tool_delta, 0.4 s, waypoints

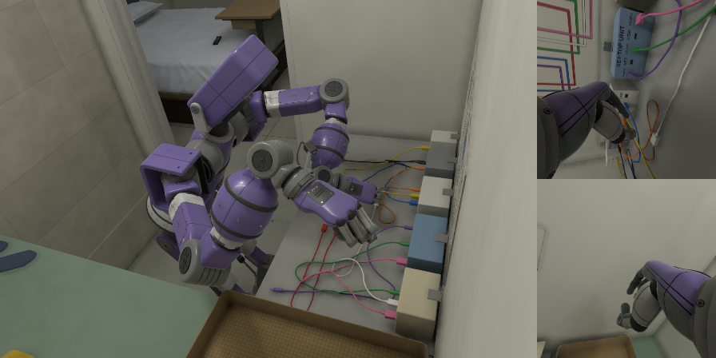R 84 567 504, 40 89 -23, 54 -43 -72, 10, tips 17 29 107, 18 65 108, 7 43 74, -10 41 66. L 201 926 1002, 45 69 56, -81 5 58, 12, tips 15 -28 124, 15 -66 125, 6 -44 74, -10 -41 66. Base. Camera 1015, -9 62 78, 99 15 0

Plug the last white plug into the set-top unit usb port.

R500500501500500500501t500499500i500501500m500500500r500500499 L499515562481496482499t501500500i500500500m500500499r500500499 B500500500
